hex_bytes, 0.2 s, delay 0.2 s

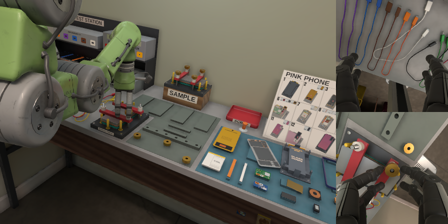R -109 414 766, 0 100 0, 13 0 -99, 33, tips 18 -24 147, 18 24 147, -18 24 146, -18 -24 146. L -529 352 1073, 0 100 0, 100 0 -5, 126, tips 18 74 147, 18 -74 147, -18 -74 147, -18 74 147. Base. Camera 498, 5 46 88, 99 -11 0

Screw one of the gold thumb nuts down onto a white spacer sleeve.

8198607FC80080227BBE4800800800800800800800800800800800800800800800800800800000800800800800800800800800800800800800800800800
